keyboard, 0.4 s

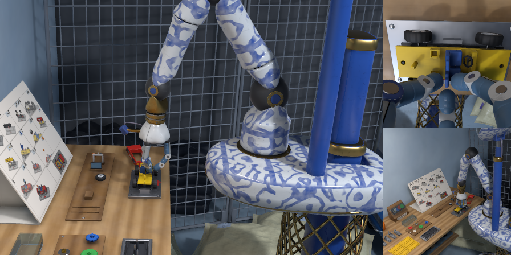R -86 698 1415, -5 100 0, 44 2 90, 10, tips 0 -13 146, 11 7 146, -10 6 145. Base. Camera 765, 2 37 93, 100 -5 0

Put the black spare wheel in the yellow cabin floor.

> a46 r41 w6 q3 l1 z30 thumb 0 -16 1 index 14 8 1 middle -13 8 1
